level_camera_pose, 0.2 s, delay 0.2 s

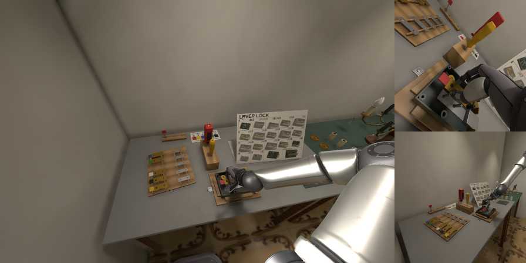R 153 610 310, -6 100 0, -19 -1 98, 7, tips 13 27 104, 13 55 105, 6 37 52, -8 36 47. Base. Camera 1511, 0 68 73, 100 0 0
R538653327494600500481499598007t500500500i500500500m500500500r500500500 B500500500

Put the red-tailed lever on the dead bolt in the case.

R542655326495600500482500598000t501507498i501493498
